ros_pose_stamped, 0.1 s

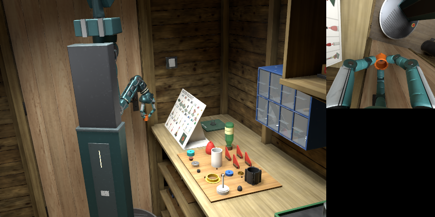R 323 -126 948, -2 10 -99, -22 97 10, 29, tips 0 -21 152, 21 12 152, -20 11 152. Base. Camera -1486 -639 1627, 93 20 -32, 19 -98 -5
pose: {position: {x: 0.3232, y: -0.1262, z: 0.9478}, orientation: {x: 0.111, y: -0.992, z: -0.052, w: 0.006}}
gripper: {position: 0.0288}
thumb: {thumb_x: 0.0000, thumb_y: -0.0213, thumb_z: 0.1522}
index: {index_x: 0.0209, index_y: 0.0121, index_z: 0.1522}
middle: {middle_x: -0.0196, middle_y: 0.0113, middle_z: 0.1520}
base: {forward: 0.0000, left: 0.0000, turn_left: 0.000}

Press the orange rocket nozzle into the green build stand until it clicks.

pose: {position: {x: 0.3226, y: -0.1266, z: 0.9481}, orientation: {x: 0.111, y: -0.992, z: -0.052, w: 0.006}}
gripper: {position: 0.0135}
thumb: {thumb_x: 0.0000, thumb_y: -0.0129, thumb_z: 0.1490}
index: {index_x: 0.0094, index_y: 0.0041, index_z: 0.1462}
middle: {middle_x: -0.0094, middle_y: 0.0062, middle_z: 0.1477}
base: {forward: 0.0223, left: -0.0010, turn_left: -0.103}
